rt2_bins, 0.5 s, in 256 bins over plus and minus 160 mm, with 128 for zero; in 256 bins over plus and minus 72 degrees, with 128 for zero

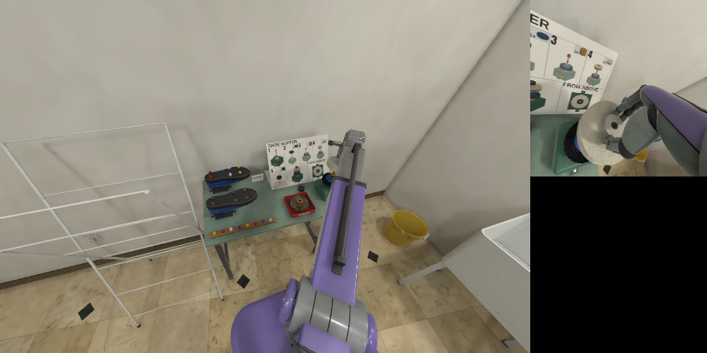R 609 -480 274, 0 0 -100, 76 -65 0, 33, tips 15 19 122, 24 68 123, 6 66 123, -8 29 64, -17 30 57. Base. Camera 33 143 881, 67 -23 -70, -33 -95 0

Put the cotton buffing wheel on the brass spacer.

0 128 128 94 128 128 128 206 128 127 128 128 129 128 128 128 128 127 128 130 128 129 129 128 128 128
